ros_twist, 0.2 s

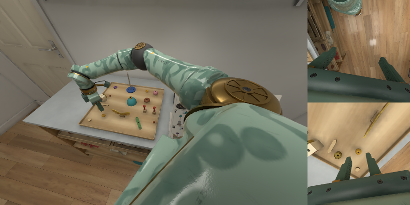R 582 -196 95, -2 0 -100, -96 29 2, 37. L 350 265 325, 0 0 -100, 0 100 0, 110. Base. Head -55 48. Camera 111 -64 553, 38 -55 -74, -82 -57 0

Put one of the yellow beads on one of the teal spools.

right_twist: {linear: {x: 0.021, y: 0.041, z: -0.103}, angular: {x: 0.00, y: 0.00, z: 0.04}}
right_gripper: {position: 0.037}
left_twist: {linear: {x: 0.000, y: 0.000, z: 0.000}, angular: {x: 0.00, y: 0.00, z: 0.00}}
left_gripper: {position: 0.110}
cmd_vel: {linear: {x: 0.000, y: 0.000}, angular: {z: 0.00}}
head: {pan: 0.00, tilt: 0.00}
